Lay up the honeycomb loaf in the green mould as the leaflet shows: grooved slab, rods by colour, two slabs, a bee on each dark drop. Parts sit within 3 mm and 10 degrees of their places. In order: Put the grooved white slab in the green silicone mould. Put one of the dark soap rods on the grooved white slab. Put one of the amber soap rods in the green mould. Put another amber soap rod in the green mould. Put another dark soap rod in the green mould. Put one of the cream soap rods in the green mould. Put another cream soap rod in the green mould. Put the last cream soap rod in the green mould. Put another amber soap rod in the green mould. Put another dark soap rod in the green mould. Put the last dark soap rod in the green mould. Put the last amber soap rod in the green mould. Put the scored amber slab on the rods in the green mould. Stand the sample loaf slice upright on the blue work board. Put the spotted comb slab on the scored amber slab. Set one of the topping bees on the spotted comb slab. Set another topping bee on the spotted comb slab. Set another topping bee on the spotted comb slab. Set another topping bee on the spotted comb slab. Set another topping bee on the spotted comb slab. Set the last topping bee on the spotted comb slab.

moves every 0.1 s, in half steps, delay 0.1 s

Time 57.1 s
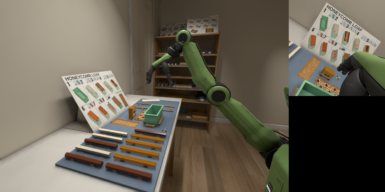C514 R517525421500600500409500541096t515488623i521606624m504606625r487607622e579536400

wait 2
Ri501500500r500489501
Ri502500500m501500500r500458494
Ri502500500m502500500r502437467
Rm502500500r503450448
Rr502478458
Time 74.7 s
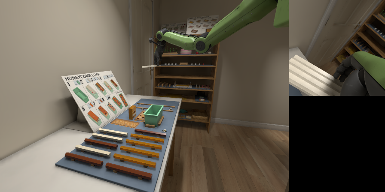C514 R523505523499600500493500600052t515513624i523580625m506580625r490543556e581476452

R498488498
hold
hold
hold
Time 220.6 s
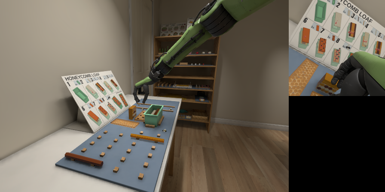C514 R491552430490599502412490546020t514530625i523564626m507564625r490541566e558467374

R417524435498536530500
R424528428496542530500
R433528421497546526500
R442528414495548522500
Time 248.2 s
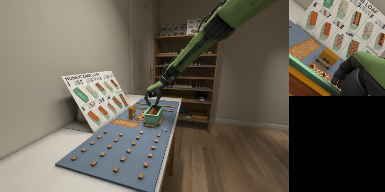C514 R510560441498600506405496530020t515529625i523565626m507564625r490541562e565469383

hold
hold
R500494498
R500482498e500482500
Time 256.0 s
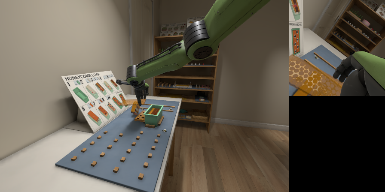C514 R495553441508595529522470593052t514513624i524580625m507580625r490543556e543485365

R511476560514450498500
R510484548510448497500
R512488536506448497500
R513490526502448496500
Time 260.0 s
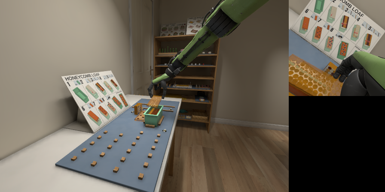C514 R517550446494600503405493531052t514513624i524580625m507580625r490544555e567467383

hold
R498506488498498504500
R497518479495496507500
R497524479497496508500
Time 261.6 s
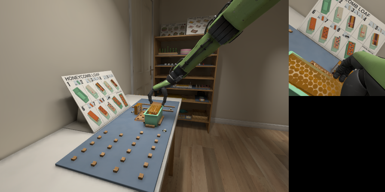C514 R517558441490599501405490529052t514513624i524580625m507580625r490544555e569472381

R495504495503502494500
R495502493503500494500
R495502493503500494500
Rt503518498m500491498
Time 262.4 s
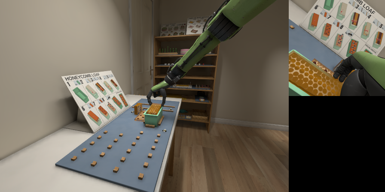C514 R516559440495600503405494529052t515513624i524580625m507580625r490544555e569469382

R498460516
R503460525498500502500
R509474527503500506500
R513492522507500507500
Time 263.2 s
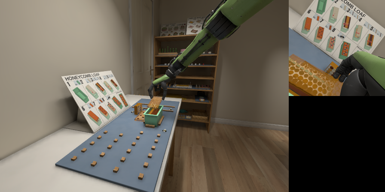C514 R517551446493600502405493529052t515513624i524580625m507580625r490544555e567468383

R497508492497500506500
R494518483497500510500
R492524481497500508500
R494522485500500504500t500519497
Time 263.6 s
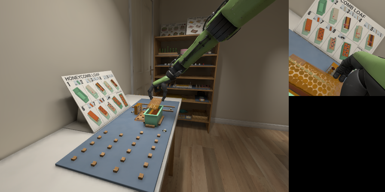C514 R517553444490599501405490529052t515513624i524580625m507580625r490544555e568470382

R497516490
R499510494502500500500
R502506498
R506504499
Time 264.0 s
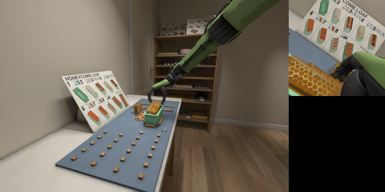C514 R516557442488599502405488529052t514513624i524580625m507580625r490544555e569473381

R506502499498500500500
R504502497
R500502496
R499502496500500498500
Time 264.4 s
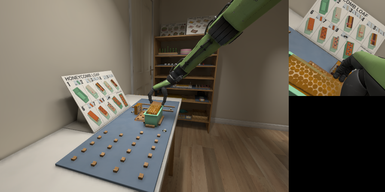C514 R517558442488599501405488530052t515513624i524580625m507580625r490544555e569473381

R499502496500500496500
R497502496500500496500
R497502494500500496500
R497502494501500494500
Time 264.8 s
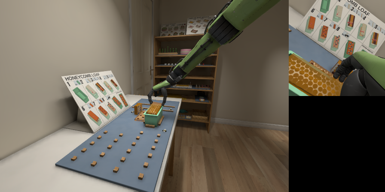C514 R516559441490599502405490530052t515513624i524580625m507580625r490544555e569472381

R495502493503500494500
R495502493503500494500
hold
R500500498
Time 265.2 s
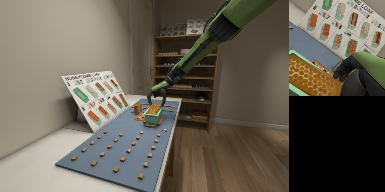C514 R516559440494600503405493530052t515513624i524580625m507580625r490544555e569470382

hold
hold
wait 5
Rt501509499i499495499m500496499
Rt499500500i500499500m500499500
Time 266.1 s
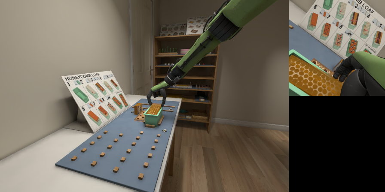C514 R516560440495600504405494530052t514513624i524580625m507580625r490544555e569470382

Rt500499500i500502500m500501500
Rt500498500i500503500m500503500
Rt500497500i500504500m500504500
Rt500495500i500505500m500506500r500499502
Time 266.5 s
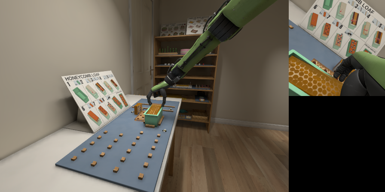C514 R516560440495600503405494530057t514511624i523582625m507582625r490544555e569470382

Rm500504500r500497506
Rt501498500r500497506
Rr500498506
Rr500500505
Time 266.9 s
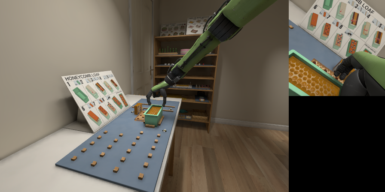C514 R516560440495600503405494530065t515506624i524587625m507587625r490541561e569470382

Rr500500504
hold
Rm499500500
R500490500496500500500t500509500i500492500m499492500
R500474502490500499500t500503500i500499500m500499500
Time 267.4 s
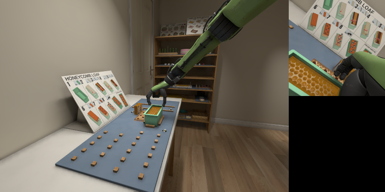C514 R516559440495600503405494530065t515506624i524587625m507587625r490540566e569470382

R494464497482502502500t500508500i500496500m500496500r500500499
R485468488475508509500t500504500i500495500m500495500r500500501
R478476479469514518500i500495500m500495500r500500501
R474480479465518524500t500503500i500495500m500495500
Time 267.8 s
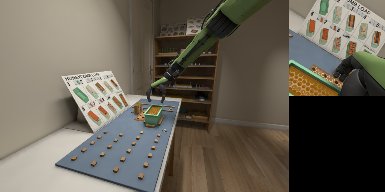C514 R514554438492599491406496533052t515514624i524581625m506581625r490540566e567467383

R475482477463520526500t500504500i500498500m500498500r500500499
R475484477462520528500t500511498i500495499m500495499r500500497
R475486477462520528500t500501500i500498500m500499500r500500499
R474486479462520528500i500501500r500500501
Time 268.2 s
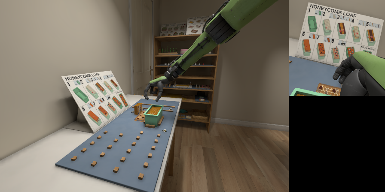C514 R508549433472591468413490548041t515520624i524576625m506576625r490540565e566473381

R474486479462520528500
R474488479462520528500i500501500
R474488479462518528500
R474490479462518528500t500499500
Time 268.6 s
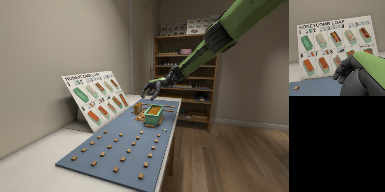C514 R502546428450571451423490563043t515518624i524577625m506576625r490540566e564481377

R474490479464518528500
R474492479467514524500
R478492481471512521500
R484494486476510515500
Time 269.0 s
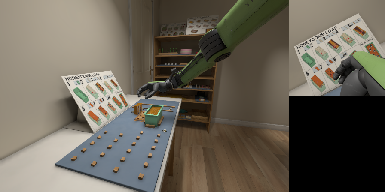C514 R496543423432545442433494574044t515517624i524576625m506576625r490540566e558489373

R489496491485506510500
hold
hold
hold
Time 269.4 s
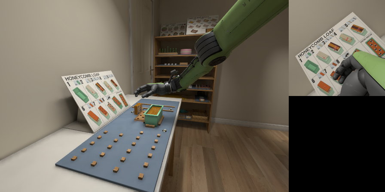C514 R493541421426533441437499578044t515517624i524576625m506576625r490540566e554491370

B500500502
B500500508
B500500516
B500500526
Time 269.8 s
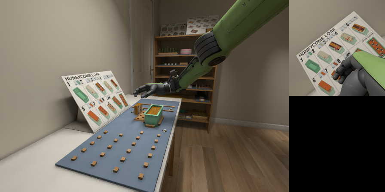C514 R491541419427533440436499577044t515517624i524576625m506576625r490540566e553491370

R496500498 B500500534
B500500542
B500500549
B500500556
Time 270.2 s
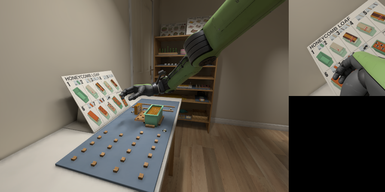C514 R475542407434533432428499570044t515517624i524576625m506576625r490540566e543491365

R498500498 B500500563
B500500568
B500500573
R500498498 B500500576
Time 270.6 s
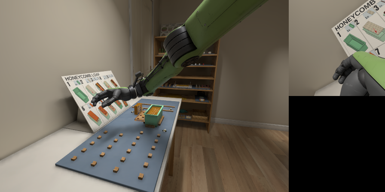C514 R449542381448533421416499555044t515517624i524576625m506576625r490540566e526491354

B500500580
R500498498500500500500 B500500583
B500500584
R500500498500500500500 B500500585
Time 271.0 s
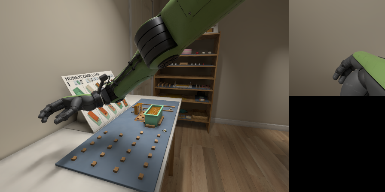C514 R426541343469533411406499533044t515517624i524576625m506576625r490540566e506491335

B500500585
B500500583
B500500580
B500500577
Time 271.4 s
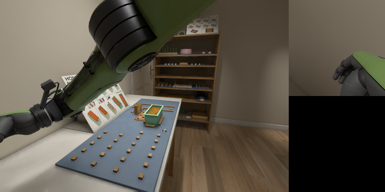C514 R411542298491533406400499509044t515517624i524576625m506576625r490540566e492491310

B500500574
R502498502 B500500569
B500500563
B500500556
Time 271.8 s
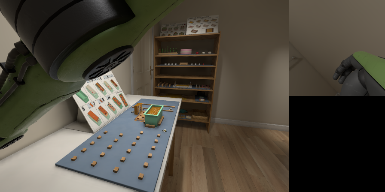C514 R408542258512533406401499487044t515517624i524576625m506576625r490540566e484491286

B500500550
B500500543
R500500502 B500500535
B500500526
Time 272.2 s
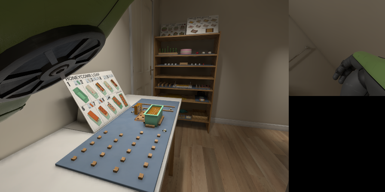C514 R411541231525533409404499473044t515517624i524576625m506576625r490540566e482491269

B500500518
R501500504 B500500509
B498500501
B492500493
